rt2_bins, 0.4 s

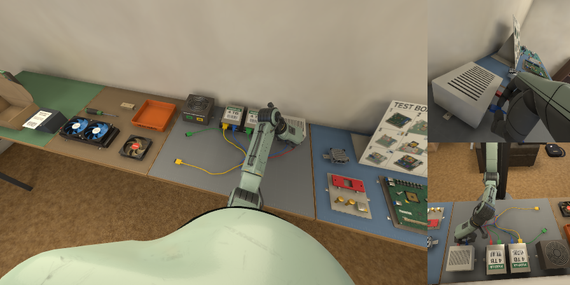R 724 -101 40, 24 -2 -97, 19 -98 6, 2, tips 21 41 129, 24 69 132, 8 54 76, -13 52 68. Base. Head 23 54. Camera 96 28 743, 55 23 -80, 39 -92 0

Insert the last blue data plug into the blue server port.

0 129 130 126 137 123 106 255 128 128 128 128 128 128 128 128 128 128 128 128 128 128 128 128 128
